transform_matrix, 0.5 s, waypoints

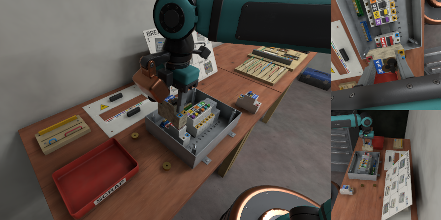R 619 30 168, 0 0 -100, -94 35 0, 44. Base. Camera 488 373 460, 31 -69 -66, -90 -43 3
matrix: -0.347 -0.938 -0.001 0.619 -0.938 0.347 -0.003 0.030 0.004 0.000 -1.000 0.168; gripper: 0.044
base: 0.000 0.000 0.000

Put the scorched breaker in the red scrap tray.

matrix: -0.347 -0.938 0.002 0.723 -0.938 0.347 0.001 0.199 -0.002 -0.002 -1.000 0.139; gripper: 0.034
